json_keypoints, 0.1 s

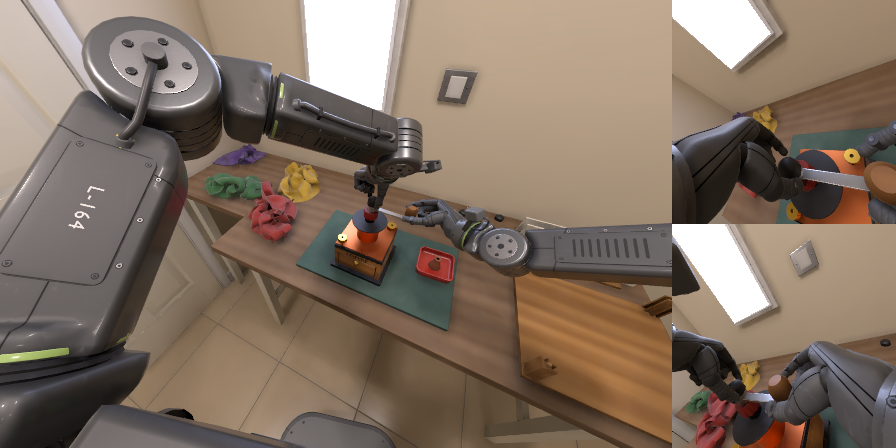R 545 -85 229, 22 91 -36, 97 -24 0, 18, tips 13 18 104, 13 61 105, 5 36 62, -8 34 56, -18 33 50. L 570 -1 237, 0 -1 -100, -92 -40 0, 21, tips 13 -16 105, 12 -63 106, 5 -37 61, -8 -33 54, -18 -33 49. Base. Camera 135 13 576, 70 13 -70, 18 -98 0
{"right": {"points": [518.3, -194.0, 271.5, 526.6, -80.5, 228.7, 563.8, -89.7, 228.6], "thumb": [12.8, 17.7, 104.3], "index": [13.0, 61.1, 105.3], "middle": [5.1, 36.1, 62.4], "ring": [-8.2, 34.1, 55.5], "little": [-18.3, 33.1, 50.1]}, "left": {"points": [569.7, 0.2, 357.0, 550.8, -9.1, 237.1, 588.4, 7.3, 236.9], "thumb": [12.8, -16.1, 104.5], "index": [12.5, -62.8, 105.6], "middle": [4.9, -36.6, 61.3], "ring": [-8.1, -33.4, 54.2], "little": [-17.8, -33.1, 49.5]}, "base": [0.0, 0.0, 0.000]}

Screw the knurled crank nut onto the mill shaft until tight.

{"right": {"points": [518.2, -194.0, 271.6, 526.3, -80.5, 228.7, 563.7, -89.8, 228.6], "thumb": [12.9, 17.6, 104.3], "middle": [5.8, 36.2, 62.0], "ring": [-9.0, 34.1, 55.6], "little": [-18.1, 33.2, 50.2]}, "left": {"points": [568.9, -1.5, 356.3, 554.7, -10.9, 236.3, 582.5, 8.0, 236.3], "thumb": [12.8, -21.1, 104.5], "index": [12.5, -56.8, 105.7], "middle": [4.9, -36.8, 61.5], "ring": [-8.1, -33.4, 55.7], "little": [-17.7, -33.2, 49.9]}, "base": [0.1, -0.1, 0.000]}
